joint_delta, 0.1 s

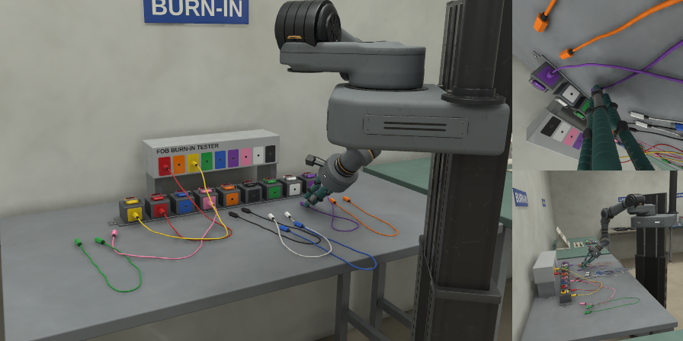R joints 13 99 98 75 -59 -51 112, 236 -502 29, 51 -51 -69, -48 49 -72, 17. Torso joints 938. Base. Camera 113 973 526, 19 -95 -26, -98 -20 0

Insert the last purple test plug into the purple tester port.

R509482514483503504504500
